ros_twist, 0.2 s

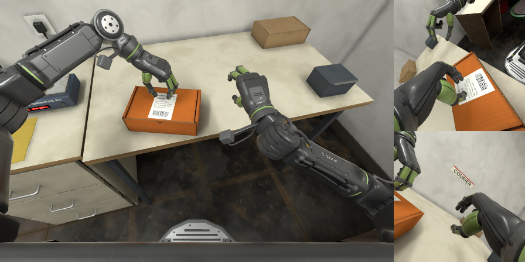R 499 -112 158, 76 14 -63, 61 15 78, 40, tips 15 19 125, 24 74 126, 7 74 125, -10 40 66, -21 39 60. L 523 115 113, 0 0 -100, 6 100 0, 30, tips 15 -24 124, 23 -69 126, 6 -69 125, -10 -40 66, -21 -39 60. Base. Head 0 55. Camera 95 0 514, 57 0 -82, 0 -100 0

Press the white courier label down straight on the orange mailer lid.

right_twist: {linear: {x: -0.002, y: 0.001, z: 0.001}, angular: {x: 0.00, y: 0.00, z: 0.00}}
right_gripper: {position: 0.040}
right_thumb: {thumb_x: 0.000, thumb_y: 0.000, thumb_z: 0.000}
right_index: {index_x: 0.000, index_y: 0.000, index_z: 0.000}
right_middle: {middle_x: 0.000, middle_y: 0.000, middle_z: 0.000}
right_ring: {ring_x: 0.000, ring_y: 0.000, ring_z: 0.000}
right_little: {little_x: 0.000, little_y: 0.000, little_z: 0.000}
left_twist: {linear: {x: -0.036, y: 0.004, z: -0.054}, angular: {x: 0.00, y: 0.00, z: 0.00}}
left_gripper: {position: 0.030}
left_thumb: {thumb_x: 0.000, thumb_y: 0.000, thumb_z: 0.000}
left_index: {index_x: 0.000, index_y: 0.000, index_z: 0.000}
left_middle: {middle_x: 0.000, middle_y: 0.000, middle_z: 0.000}
left_ring: {ring_x: 0.000, ring_y: 0.000, ring_z: 0.000}
left_little: {little_x: 0.000, little_y: 0.000, little_z: 0.000}
cmd_vel: {linear: {x: 0.000, y: 0.000}, angular: {z: 0.00}}
head: {pan: 0.00, tilt: 0.00}
